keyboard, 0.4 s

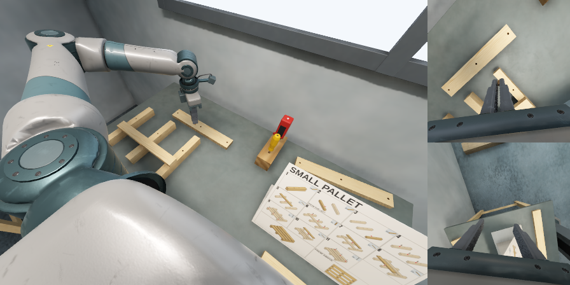R 655 451 -107, 0 100 0, -88 0 -48, 76. L -87 548 526, 1 100 0, 33 0 -94, 6. Base. Head 37 54. Camera 729, 0 81 59, 100 0 0

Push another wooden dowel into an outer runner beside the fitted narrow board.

L> a87 f17 w35 q9 x6
